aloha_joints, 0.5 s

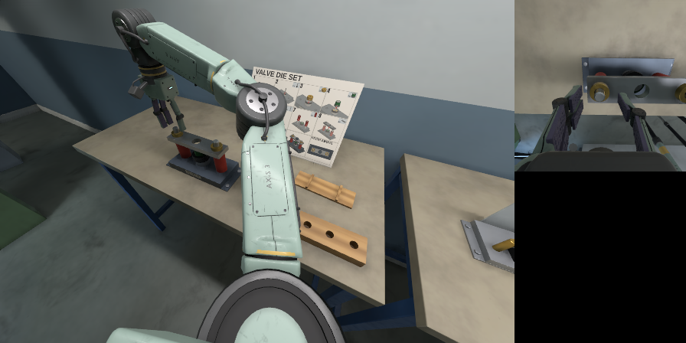R joints -5 112 -82 62 -73 107 -92, 696 377 171, 0 1 -100, -29 -96 -1, 59. Torso joints 620. Base. Head 10 46. Camera 235 14 471, 69 12 -72, 17 -99 0
[-0.089, 1.962, -1.426, 1.077, -1.282, 1.864, -1.607, 0.49, 0.620, 0.000, 0.000, 0.000, 0.171, 0.800]

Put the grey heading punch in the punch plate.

[0.175, 1.972, -1.342, 1.267, -1.239, 1.884, -1.653, 0.52, 0.620, 0.000, 0.000, 0.000, 0.172, 0.799]
